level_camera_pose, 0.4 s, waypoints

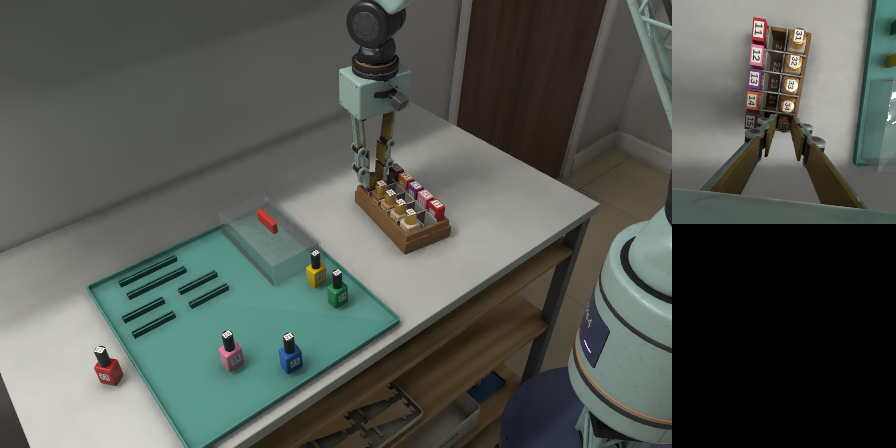R 65 740 1054, 0 100 0, -87 0 -48, 31. Base. Camera 827, -1 64 77, 100 2 0
R516685514500600500413500452031 B500500500

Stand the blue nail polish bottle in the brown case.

R515675510500600500408500460031
